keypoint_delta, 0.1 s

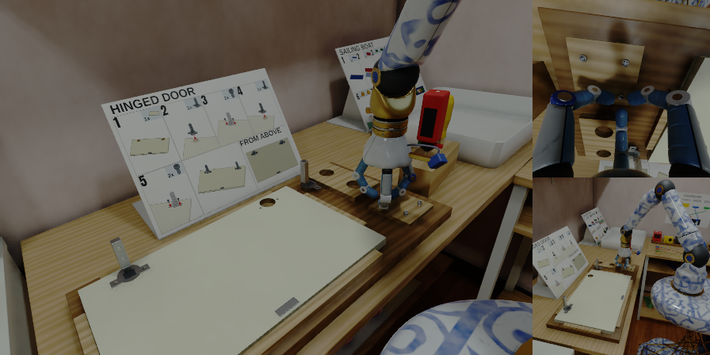R 206 371 549, 1 100 1, -97 1 -26, 20, tips 0 -18 133, 15 9 132, -15 9 132. Base. Camera 416, -4 48 88, 100 9 0

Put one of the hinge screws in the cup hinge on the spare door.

R502506498504500501495500499t500499500i500500500m500500501
